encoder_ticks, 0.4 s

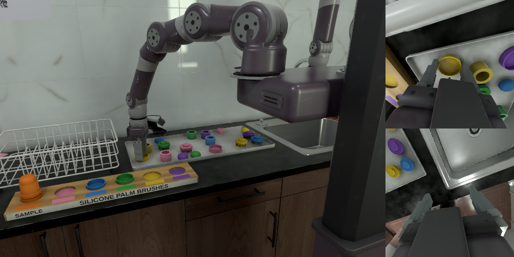R joints 12 8 51 114 -5 -1 5, 327 -245 200, 12 -3 -99, -21 -98 0, 94. L joints 29 83 6 60 0 31 37, 488 426 28, 0 0 -100, 91 -40 0, 57. Torso joints 916. Base. Camera -492 554 451, 89 -32 -31, -34 -94 -2
2186,2144,2626,3349,1992,2037,2103,94,2378,2991,2118,2729,2047,2397,2472,57,916,0,0,2048

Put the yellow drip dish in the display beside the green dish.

2186,2144,2626,3349,1992,2036,2103,94,2381,2925,2132,2786,2049,2394,2465,53,916,0,0,2048
